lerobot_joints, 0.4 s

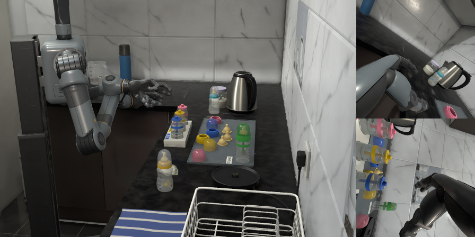R joints 8 28 -62 132 -67 -97 10, 419 -142 213, 51 -79 -34, 85 40 34, 96, tips 17 -13 122, 29 106 124, 6 107 125, -13 40 66. L joints -15 30 -34 137 125 73 -31, 476 168 108, 95 -20 -26, -21 -98 0, 68, tips 16 -4 124, 27 -88 125, 6 -89 125, -13 -40 67. Torso joints 717. Base. Camera 138 -1927 727, 19 93 -32, 98 -20 -1
{"right_j1.pos": 8.1, "right_j2.pos": 28.0, "right_j3.pos": -61.7, "right_j4.pos": 131.9, "right_j5.pos": -67.0, "right_j6.pos": -97.0, "right_j7.pos": 9.7, "right_grip.pos": 100, "right_thumb_x.pos": 16.6, "right_thumb_y.pos": -12.6, "right_thumb_z.pos": 121.7, "right_index_x.pos": 29.0, "right_index_y.pos": 105.8, "right_index_z.pos": 123.6, "right_middle_x.pos": 5.6, "right_middle_y.pos": 107.3, "right_middle_z.pos": 124.9, "right_ring_x.pos": -13.1, "right_ring_y.pos": 40.1, "right_ring_z.pos": 66.3, "left_j1.pos": -14.8, "left_j2.pos": 29.7, "left_j3.pos": -34.0, "left_j4.pos": 137.5, "left_j5.pos": 124.8, "left_j6.pos": 73.5, "left_j7.pos": -31.2, "left_grip.pos": 71, "left_thumb_x.pos": 16.4, "left_thumb_y.pos": -4.2, "left_thumb_z.pos": 123.5, "left_index_x.pos": 27.4, "left_index_y.pos": -88.4, "left_index_z.pos": 124.7, "left_middle_x.pos": 5.6, "left_middle_y.pos": -89.1, "left_middle_z.pos": 124.6, "left_ring_x.pos": -13.1, "left_ring_y.pos": -40.3, "left_ring_z.pos": 66.7, "t1.pos": 717.3, "forward.pos": 0.0, "left.pos": 0.0, "turn_left.pos": 0.0}

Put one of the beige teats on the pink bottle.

{"right_j1.pos": 8.8, "right_j2.pos": 26.5, "right_j3.pos": -58.6, "right_j4.pos": 130.5, "right_j5.pos": -63.0, "right_j6.pos": -95.0, "right_j7.pos": 11.8, "right_grip.pos": 88, "right_thumb_x.pos": 16.6, "right_thumb_y.pos": 1.9, "right_thumb_z.pos": 123.7, "right_index_x.pos": 28.5, "right_index_y.pos": 98.3, "right_index_z.pos": 124.6, "right_middle_x.pos": 5.6, "right_middle_y.pos": 99.3, "right_middle_z.pos": 124.9, "right_ring_x.pos": -13.3, "right_ring_y.pos": 40.4, "right_ring_z.pos": 65.9, "left_j1.pos": -14.8, "left_j2.pos": 29.6, "left_j3.pos": -33.9, "left_j4.pos": 137.3, "left_j5.pos": 124.9, "left_j6.pos": 73.4, "left_j7.pos": -31.2, "left_grip.pos": 71, "left_thumb_x.pos": 16.5, "left_thumb_y.pos": -4.3, "left_thumb_z.pos": 123.5, "left_index_x.pos": 27.6, "left_index_y.pos": -88.5, "left_index_z.pos": 124.7, "left_middle_x.pos": 5.6, "left_middle_y.pos": -89.2, "left_middle_z.pos": 124.6, "left_ring_x.pos": -13.2, "left_ring_y.pos": -40.2, "left_ring_z.pos": 66.0, "t1.pos": 717.3, "forward.pos": 0.1, "left.pos": 0.0, "turn_left.pos": 0.0}
